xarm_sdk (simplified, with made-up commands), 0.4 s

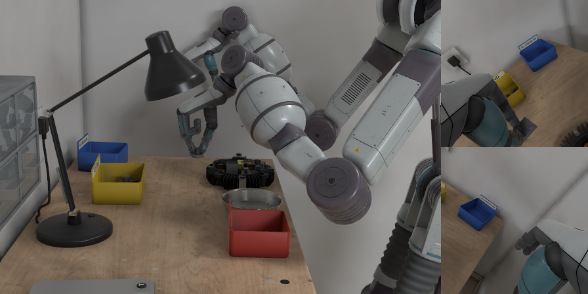R 645 -321 208, 0 0 -100, 99 10 0, 119, tips 21 -14 152, 30 130 154, 6 130 155. L 595 64 127, -1 -1 -100, -100 0 1, 1, tips 20 -43 153, 24 -71 156, 9 -56 79. Base. Camera 396 1662 567, 8 -96 -27, -100 -9 3
right.set_servo_cartesian([644.6, -320.7, 208.0, 179.9, 0.2, 95.9])
right.set_gripper_position(850)
right.move_thumb(21.3, -13.6, 151.9)
right.move_index(30.0, 129.6, 153.6)
right.move_middle(5.7, 130.2, 154.5)
left.set_servo_cartesian([594.7, 64.2, 127.0, 179.6, -0.6, -90.0])
left.set_gripper_position(4)
left.move_thumb(20.3, -42.6, 153.4)
left.move_index(24.2, -71.1, 155.6)
left.move_middle(9.0, -56.1, 78.7)
base.move(0.0, 0.0, 0.0)

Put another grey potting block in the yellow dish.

right.set_servo_cartesian([644.5, -320.6, 207.4, 180.0, 0.2, 95.9])
left.set_servo_cartesian([644.5, 86.3, 125.0, 180.2, -0.3, -73.7])
left.set_gripper_position(0)
left.move_thumb(24.9, -55.7, 150.0)
left.move_index(26.5, -57.1, 150.4)
left.move_middle(9.0, -56.2, 78.6)
base.move(-0.1, 0.0, 0.0)
